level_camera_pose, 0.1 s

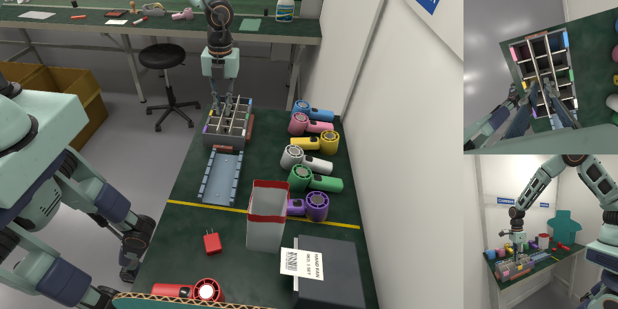R -32 484 693, 1 100 2, 99 0 -16, 17. Base. Camera 1362, -1 71 71, 100 1 0
R492621423501600502599500484017 B500500500

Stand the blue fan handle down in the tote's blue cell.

R495614424502600503600498499056
